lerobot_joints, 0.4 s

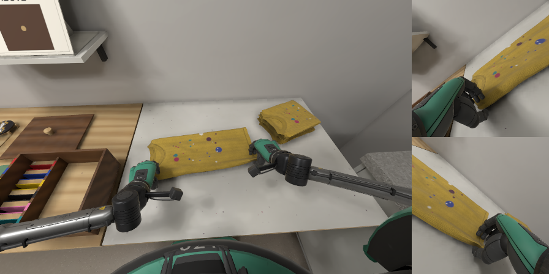R joints 18 72 -56 128 -1 -49 78, 403 -223 854, 21 3 -98, 97 8 21, 24, tips 15 27 125, 21 66 126, 4 67 126, -12 67 122, -28 69 109. L joints 37 60 -86 135 -13 -79 95, 349 145 856, 23 1 -97, -97 -8 -23, 23, tips 15 -28 124, 21 -66 125, 4 -66 125, -12 -67 122, -27 -69 109. Torso joints 321. Base. Head -5 48. Camera 101 -7 1372, 63 -6 -78, -9 -100 0
{"right_j1.pos": 17.9, "right_j2.pos": 72.5, "right_j3.pos": -55.8, "right_j4.pos": 128.3, "right_j5.pos": -1.0, "right_j6.pos": -48.7, "right_j7.pos": 78.1, "right_grip.pos": 25, "right_thumb_x.pos": 15.2, "right_thumb_y.pos": 27.3, "right_thumb_z.pos": 124.7, "right_index_x.pos": 21.0, "right_index_y.pos": 66.4, "right_index_z.pos": 125.7, "right_middle_x.pos": 4.1, "right_middle_y.pos": 66.6, "right_middle_z.pos": 125.9, "right_ring_x.pos": -12.3, "right_ring_y.pos": 67.0, "right_ring_z.pos": 121.7, "right_little_x.pos": -27.9, "right_little_y.pos": 68.9, "right_little_z.pos": 109.5, "left_j1.pos": 37.0, "left_j2.pos": 59.7, "left_j3.pos": -85.6, "left_j4.pos": 135.2, "left_j5.pos": -13.0, "left_j6.pos": -78.7, "left_j7.pos": 94.6, "left_grip.pos": 24, "left_thumb_x.pos": 15.2, "left_thumb_y.pos": -27.9, "left_thumb_z.pos": 124.0, "left_index_x.pos": 20.9, "left_index_y.pos": -65.9, "left_index_z.pos": 125.1, "left_middle_x.pos": 4.1, "left_middle_y.pos": -66.0, "left_middle_z.pos": 125.0, "left_ring_x.pos": -12.4, "left_ring_y.pos": -67.0, "left_ring_z.pos": 121.9, "left_little_x.pos": -27.4, "left_little_y.pos": -68.8, "left_little_z.pos": 109.5, "t1.pos": 321.4, "forward.pos": 0.0, "left.pos": 0.0, "turn_left.pos": 0.0, "pan.pos": -4.9, "tilt.pos": 47.9}

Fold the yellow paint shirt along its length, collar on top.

{"right_j1.pos": 17.8, "right_j2.pos": 71.7, "right_j3.pos": -56.0, "right_j4.pos": 127.5, "right_j5.pos": -1.5, "right_j6.pos": -48.5, "right_j7.pos": 78.0, "right_grip.pos": 25, "right_thumb_x.pos": 15.3, "right_thumb_y.pos": 27.0, "right_thumb_z.pos": 124.7, "right_index_x.pos": 21.0, "right_index_y.pos": 66.6, "right_index_z.pos": 125.7, "right_middle_x.pos": 4.1, "right_middle_y.pos": 67.1, "right_middle_z.pos": 125.1, "right_ring_x.pos": -12.4, "right_ring_y.pos": 67.0, "right_ring_z.pos": 121.7, "right_little_x.pos": -27.1, "right_little_y.pos": 69.5, "right_little_z.pos": 109.4, "left_j1.pos": 36.7, "left_j2.pos": 59.4, "left_j3.pos": -85.7, "left_j4.pos": 134.4, "left_j5.pos": -13.4, "left_j6.pos": -78.3, "left_j7.pos": 94.8, "left_grip.pos": 24, "left_thumb_x.pos": 15.3, "left_thumb_y.pos": -27.7, "left_thumb_z.pos": 124.0, "left_index_x.pos": 21.0, "left_index_y.pos": -65.1, "left_index_z.pos": 125.1, "left_middle_x.pos": 4.1, "left_middle_y.pos": -66.8, "left_middle_z.pos": 125.1, "left_ring_x.pos": -12.5, "left_ring_y.pos": -66.9, "left_ring_z.pos": 121.9, "left_little_x.pos": -27.0, "left_little_y.pos": -69.0, "left_little_z.pos": 109.4, "t1.pos": 321.4, "forward.pos": 0.0, "left.pos": 0.0, "turn_left.pos": 0.0, "pan.pos": -4.9, "tilt.pos": 47.9}
